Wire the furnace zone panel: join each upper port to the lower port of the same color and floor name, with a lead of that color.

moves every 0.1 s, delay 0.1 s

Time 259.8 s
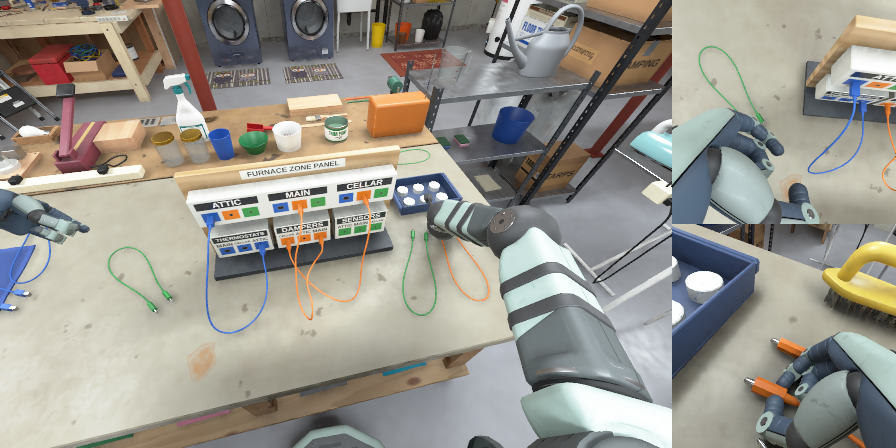C548 R576669395475583551597518517002t515527590i515548592m505537559r491534553e568579316 L402581319582557493546428448019t514483590i514438591m505464563r492466556e417515261 E492549

R501493499t500507497i501493496m500500497r500500498
R501493498t500504498i501495498r500500498
R500493498m500500498r500500498
R500493499m500500498r500501498
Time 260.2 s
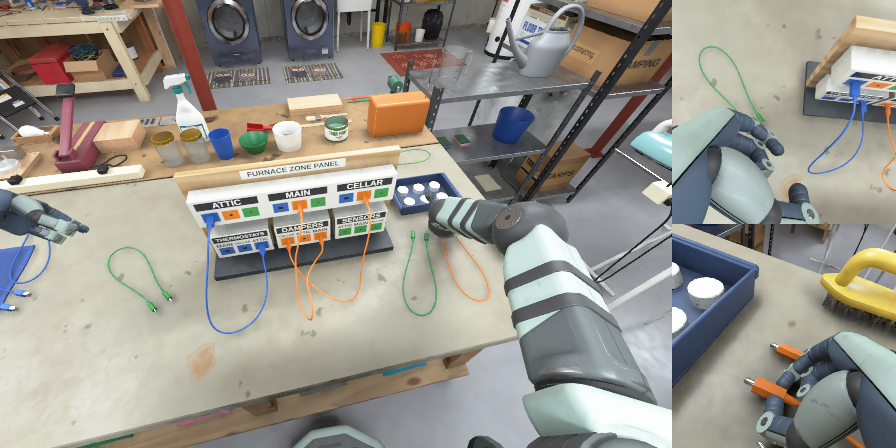C548 R576667395475582551597519517002t515527591i515548592m505537556r491534551e569577315 L402581319582557493546428448019t514483590i514438591m505464563r492466556e417515261 E492549

R500493499m500501498r500501498
R500494499
R501494499
R501493498
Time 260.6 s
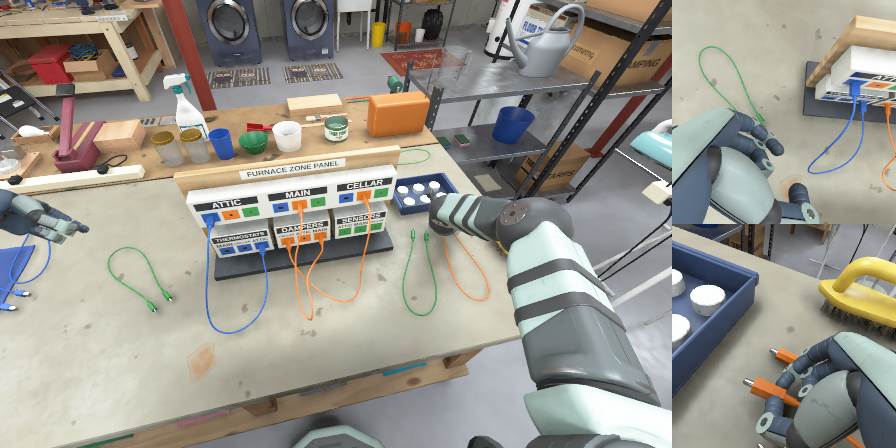C548 R576665395475582551597519517003t515527591i516547592m505538554r491535548e569575315 L402581319582557493546428448019t514483590i514438591m505464563r492466556e417515261 E492549

R500493498
hold
hold
hold
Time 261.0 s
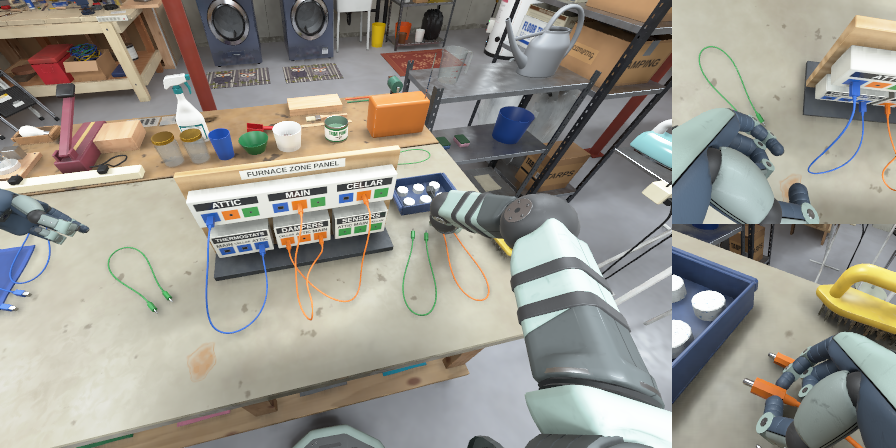C548 R576663395475582551597519517003t515527591i516547592m505538553r491535548e570573315 L402581319582557493546428448019t514483590i514438591m505464563r492466556e417515261 E492549

R501493499
R501485499
R501475498501500501500
R502466498502500503500
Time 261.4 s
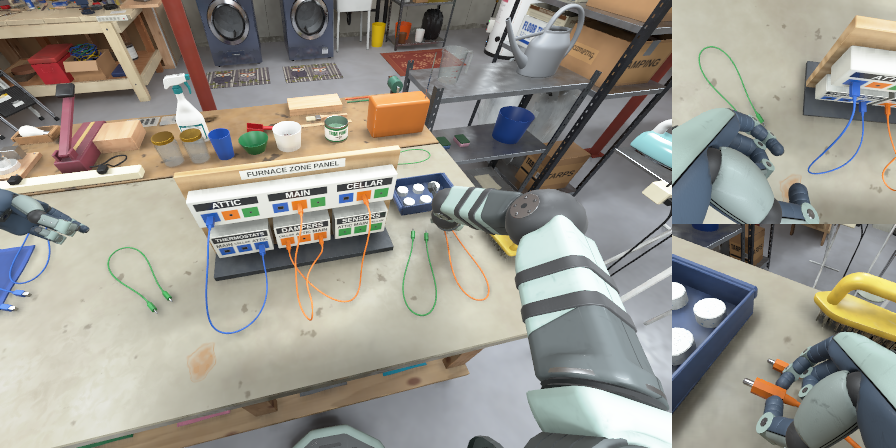C548 R576659395475582551597519517003t515527591i516547592m505538553r491535548e571571315 L402581319582557493546428448019t514483590i514438591m505464563r492466556e417515261 E492549

R504457499504501505500
R505452500506501507500
R506450500507501509500
R507450500507501510500
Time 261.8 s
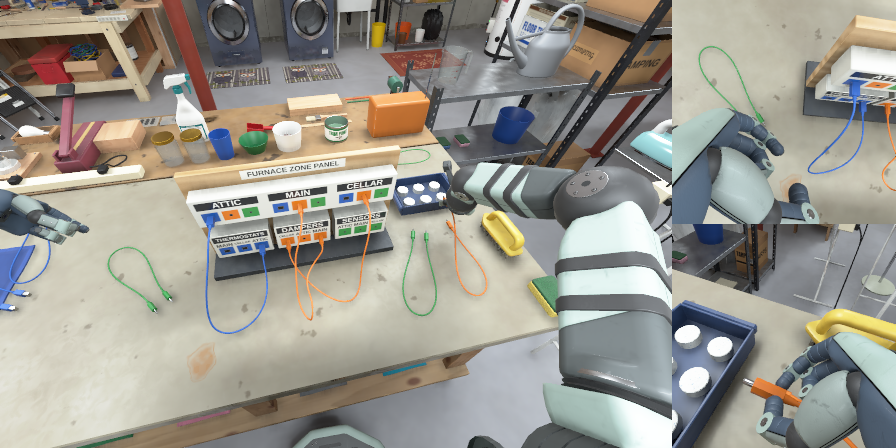C548 R578639396469576557595526518003t515527591i516547592m505538553r491535548e579558310 L402581319582557493546428448019t514483590i514438591m505464563r492466556e417515261 E492549

R508450500508501511500
R508450500508501511500
R507450500508501511500
R506451500509501511500
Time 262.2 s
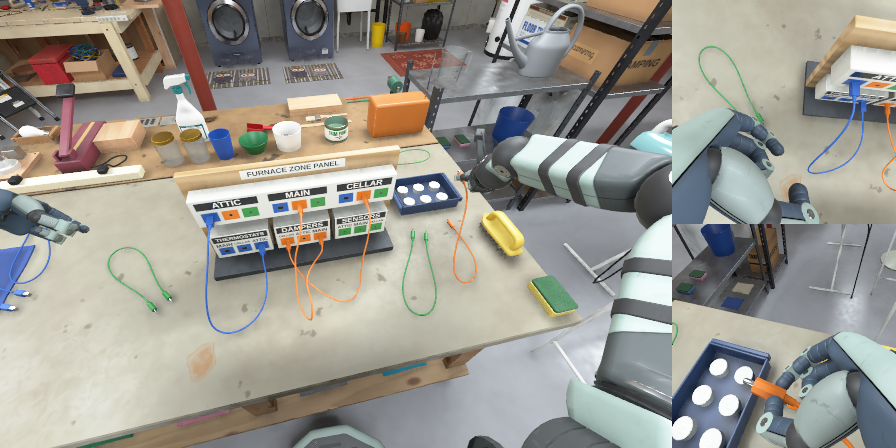C548 R580617396458563566590539520003t515527591i516547592m505538553r491535548e590548301 L402581319582557493546428448019t514483590i514438591m505464563r492466556e417515261 E492549

R507450500509502511500
R507451500508502510500
R507451500508501510500
R507451500508501511500e512498486
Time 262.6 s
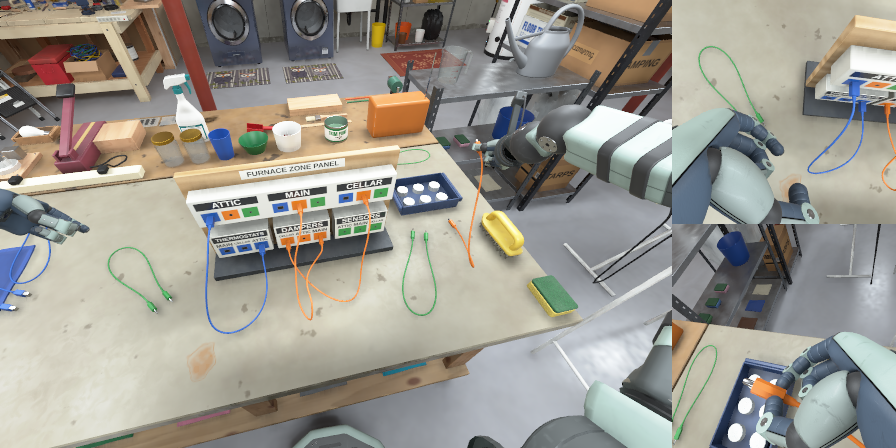C548 R583595397451546574583550523003t515527591i516547592m505538553r491535548e598543292 L402581319582557493546428448019t514483590i514438591m505464563r492466556e417515261 E492549

R507450500508501511500
R507451500508502510500
R506450500509502510500
R506450500509501511500
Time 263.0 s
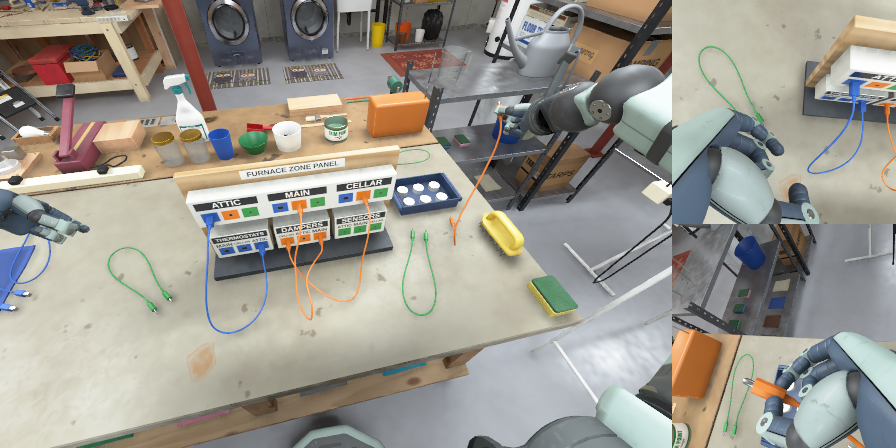C548 R586572398447529580575560528003t515527591i516547592m505538553r491535548e603541285 L402581319582557493546428448019t514483590i514438591m505464563r492466556e417515261 E492549

R506450501508501511500
R506451501508501510500
R506451500509502510500t501505498i501495497r500501499
R506450500509502511500i501496497
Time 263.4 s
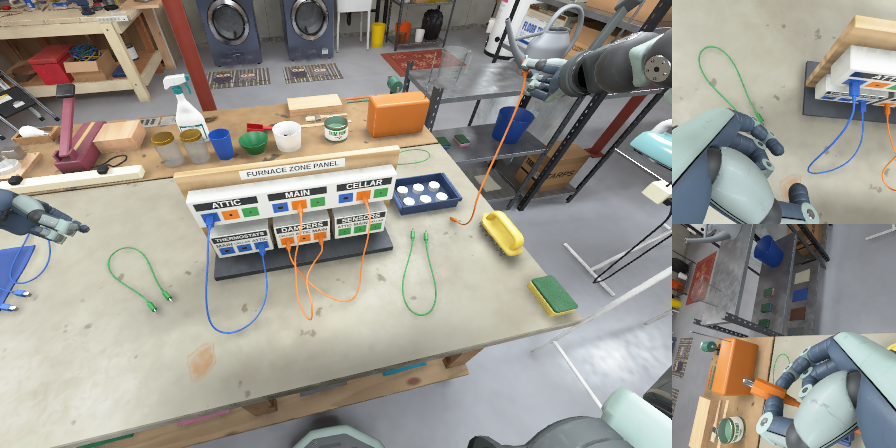C548 R589550399445509583565568535003t515527591i516547592m505538553r491535548e604538282 L402581319582557493546428448019t514483590i514438591m505464563r492466556e417515261 E492549

R506450500508501511500
R505451500508501510500
R502457499507501509500
R499463497506500508500
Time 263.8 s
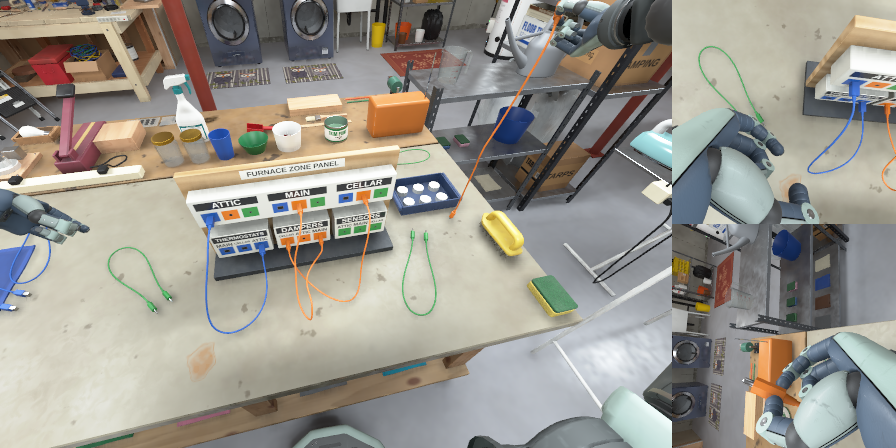C548 R592528400446490584554573543003t515527591i516548592m505538553r491536547e601535282 L402581319582557493546428448019t514483590i514438591m505464563r492466556e417515261 E492549

R494473494505499507500
R490482492503497505500
R487490489501496503500
R483496487500495502500
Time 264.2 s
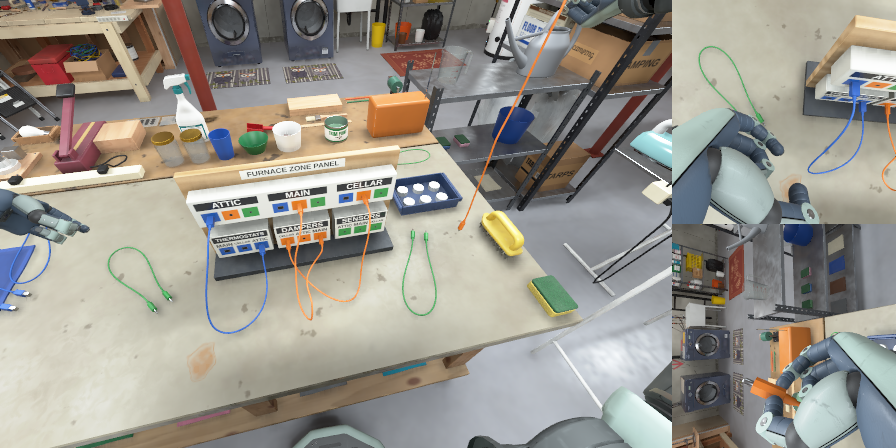C548 R589517398445481582546575548003t515527591i516548592m505538553r491536547e600532282 L402581319582557493546428448019t514483590i514438591m505464563r492466556e417515261 E492549

R480499485500494502500
R477498483500493502500
R474498480499492502500
R470498477499491502500i500495498
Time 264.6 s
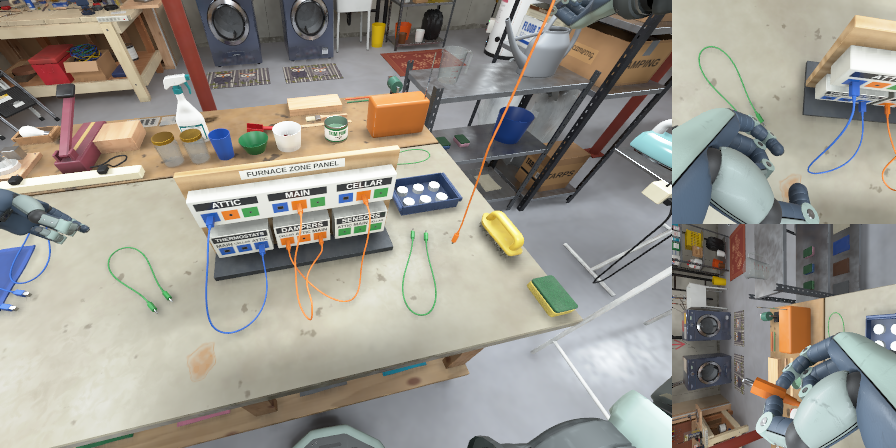C548 R579517391439479576539576552003t515527591i516548592m505538553r491536547e603533278 L402581319582557493546428448019t514483590i514438591m505464563r492466556e417515261 E492549

R468498475500491502500i500496498
R466497472500490502500i501495498
R464498469500489502500t501506497i501494497
R462498468500489501500t501507497i501493497m500500499e507509498
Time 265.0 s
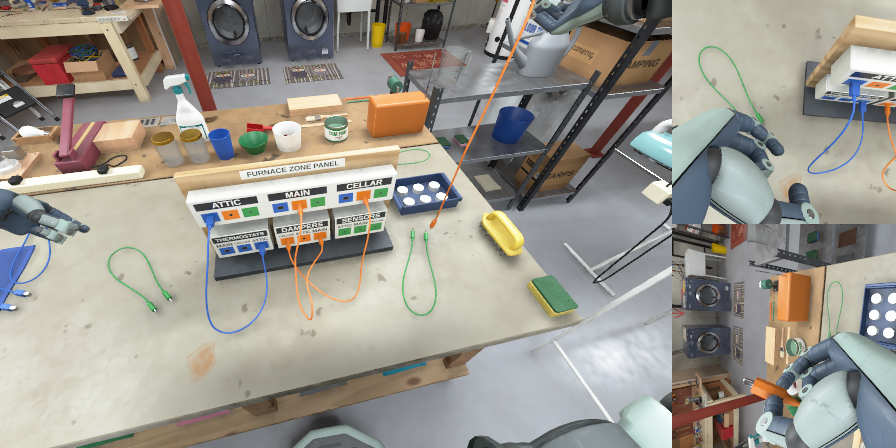C548 R565516379429478567528578556003t515527591i516548592m505538553r491536547e607535273 L402581319582557493546428448019t514483590i514438591m505464563r492466556e417515261 E492549

R462498466500489500500t501508496i501492496e506509499
R463499465500489500500t501509495i502492495e506510500
R463499464500489500500t501510495i502491494
R465499464501490499500
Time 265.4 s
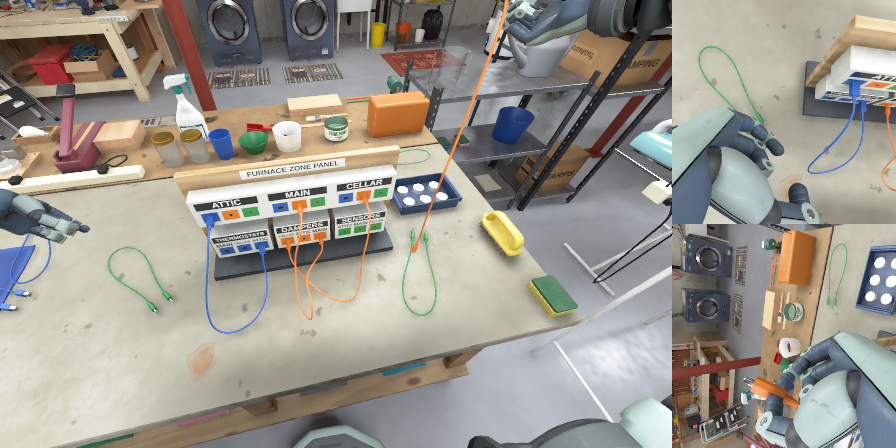C548 R548516364419477554518578560003t515527590i516547592m505538553r491536547e611540272 L402581319582557493546428448019t514483590i514438591m505464563r492466556e417515261 E492549

R467499464501490499500t501508496i501492495e502504500
R470499466501491499500t501509495i502491495e501504502
R473500470501492498500t501510495
R475500472501493498500t501507497i501493497
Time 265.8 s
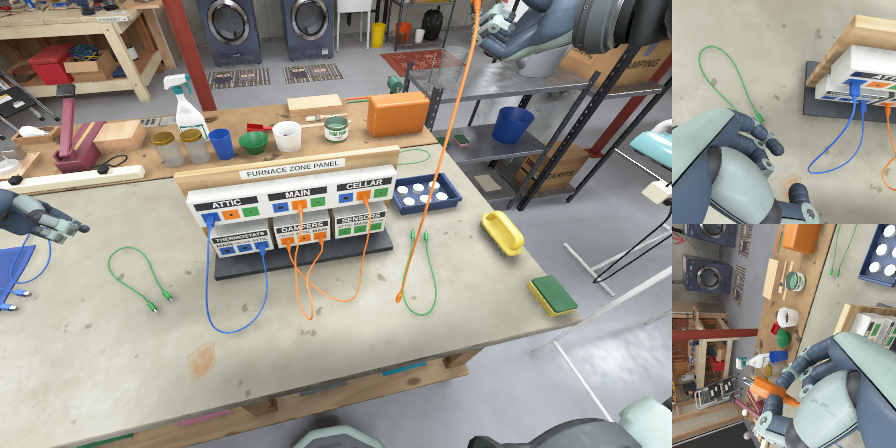C548 R534516349412478542511577563003t515527590i517547592m505538553r491536547e613541271 L402581319582557493546428448019t514483590i514438591m505464563r492466556e417515262 E492549

R477500473502493498500t500504498i498495497
R480500475502494498500i499495497
R484500479501495499500m500500501e499501504
R486500482501496499500i501496498e498501505
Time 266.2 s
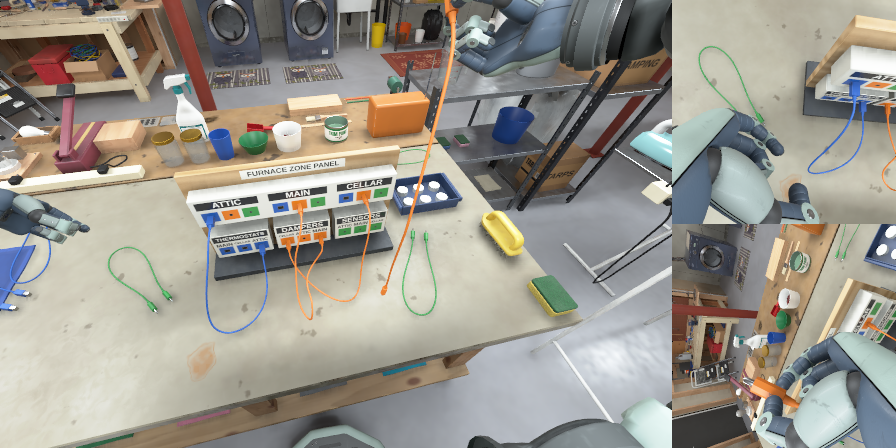C548 R524516338408480534508575566003t515527591i515547592m505538553r491536547e613541270 L402581319582557493546428448019t514483590i514438591m505464563r492466556e417515262 E492549

R489501486500497499500
R491501487501497498500
R494500489
R496499492
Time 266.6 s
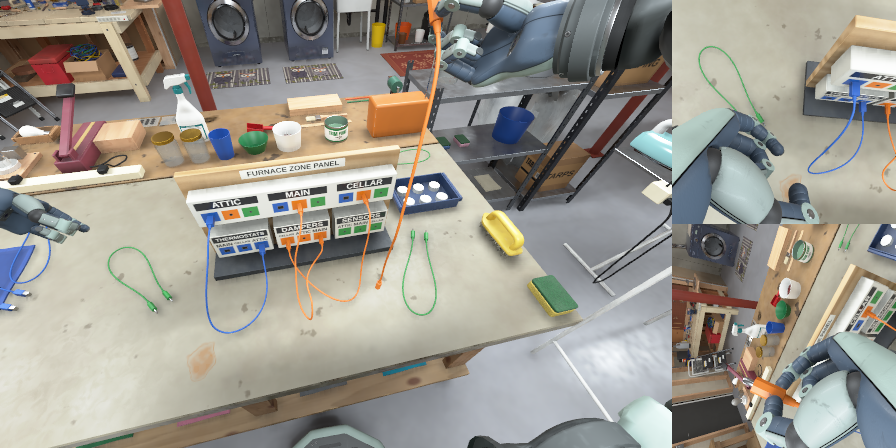C548 R520517332406482529506574567003t515527590i516547592m505538553r491536547e612540270 L402581319582557493546428448019t514483590i514438591m505464563r492466556e417515261 E492549

R498499495500499500500
hold
hold
hold
